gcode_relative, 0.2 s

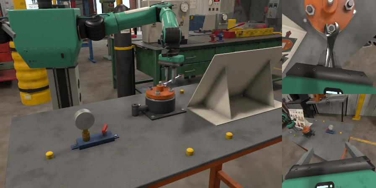R 444 -83 336, 47 71 -53, 82 -58 -4, 110. L 346 607 102, 0 -1 -100, -67 -75 1, 20. Base. Camera 1394 374 426, -94 8 -35, 9 100 -2

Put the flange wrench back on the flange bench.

T2 G91 G1 X2.2 Y2.6 Z0.1 A0.0 B0.0 C-2.1 S0.0
